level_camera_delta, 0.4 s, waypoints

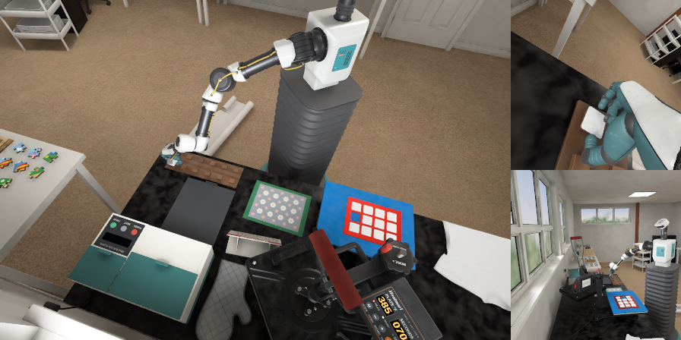R -368 1107 788, 0 100 0, -90 0 43, 28, tips 17 17 107, 17 77 108, 6 43 74, -10 41 66, -21 39 60. Base. Camera 1124, 4 83 56, 100 -4 0

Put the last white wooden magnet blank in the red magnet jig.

R500503500500500500501t500500500i500500500m500500500r500500500l500500500 B500500500
